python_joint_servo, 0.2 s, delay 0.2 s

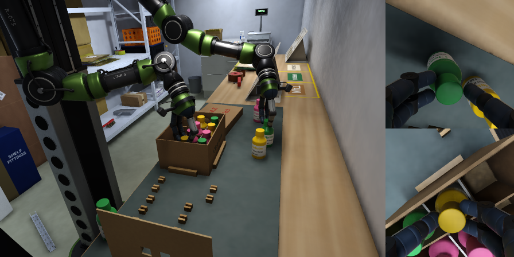R joints -30 -3 101 -36 -79 -120, 463 -80 122, 1 -3 -100, -87 50 -2, 19, tips 0 -18 145, 12 19 147, -12 18 146. L joints 0 38 40 51 -67 93, 707 122 114, 6 -16 -99, 34 -93 17, 31, tips 0 24 145, 12 -24 147, -12 -24 147. Torso joints 812. Base. Camera 734 -699 496, -33 83 -45, 94 33 -7
right.servo_j([-0.523, -0.044, 1.771, -0.633, -1.370, -2.091])
right.gripper.move(0.019)
right.move_thumb(0.000, -0.018, 0.145)
right.move_index(0.012, 0.019, 0.147)
right.move_middle(-0.012, 0.018, 0.146)
left.servo_j([0.003, 0.657, 0.706, 0.896, -1.169, 1.624])
left.gripper.move(0.031)
left.move_thumb(0.000, 0.024, 0.145)
left.move_index(0.012, -0.024, 0.147)
left.move_middle(-0.012, -0.024, 0.147)
torso.move(0.812)
base.move(0.000, 0.000, 0.000)

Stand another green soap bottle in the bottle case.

right.servo_j([-0.523, -0.043, 1.772, -0.633, -1.371, -2.090])
right.gripper.move(0.024)
right.move_thumb(0.000, -0.021, 0.145)
right.move_index(0.012, 0.022, 0.147)
right.move_middle(-0.012, 0.021, 0.146)
left.servo_j([0.002, 0.660, 0.700, 0.896, -1.167, 1.623])
left.gripper.move(0.008)
left.move_thumb(0.000, 0.018, 0.146)
left.move_index(0.012, -0.015, 0.147)
left.move_middle(-0.012, -0.016, 0.146)
